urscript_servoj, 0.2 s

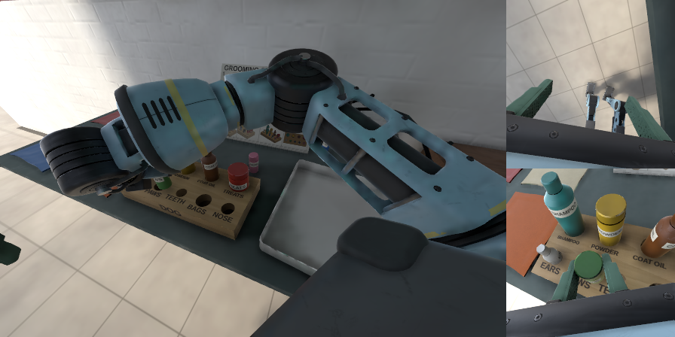R joints 140 8 -103 92 -117 94 -70, 615 -39 116, 64 -31 -70, -43 -90 0, 34. L joints 152 46 -97 109 -68 96 -117, 472 214 180, 0 0 -100, 0 -100 0, 110. Torso joints 295. Base. Head -35 41. Camera 216 -49 403, 61 -44 -66, -58 -81 0
servoj([2.4473, 0.1381, -1.8050, 1.6080, -2.0444, 1.6322, -1.2295]) # right
rq_move(175) # right
servoj([2.6484, 0.8057, -1.6908, 1.8962, -1.1828, 1.6825, -2.0489]) # left
rq_move(0) # left
set_torso([0.295])
set_base([0.000, 0.000, 0.0000])
set_head([-0.6191, 0.7214])

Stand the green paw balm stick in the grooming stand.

servoj([2.4232, 0.0995, -1.8175, 1.5165, -2.0653, 1.5936, -1.2637]) # right
rq_move(184) # right
set_base([0.000, 0.000, -0.0001])
set_head([-0.6171, 0.7211])
